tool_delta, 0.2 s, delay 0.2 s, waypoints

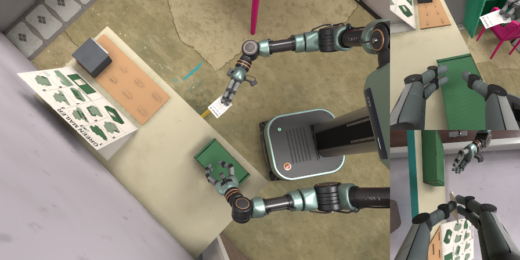R 132 1343 289, -44 5 -90, -2 -100 -5, 0, tips 0 -6 143, 12 8 146, -12 8 147. L 89 1348 25, -34 67 67, 89 0 45, 24, tips 0 21 145, 12 -21 147, -12 -20 146. Base. Camera 2337, 0 99 13, 100 0 0

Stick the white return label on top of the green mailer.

R499499499500500500500t500503499i500498499m500498499 L501500501500500500499t500500500i500500500m500500500 B494508499
